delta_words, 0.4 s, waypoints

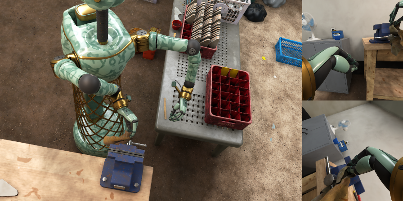R 74 1056 443, 12 71 -70, 59 -62 -52, 0, tips 9 30 105, 17 39 104, 3 41 105. L 272 1183 594, -62 64 -45, -32 32 89, 0, tips 10 -36 103, 18 -41 105, 3 -42 106. Camera 1171, 13 86 50, 99 -14 0

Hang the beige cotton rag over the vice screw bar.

R right 12 down 29 away 12 tipaway 0t503511497i500494498m500497498 L right 0 tipaway 0t500498500i500502500m500502499
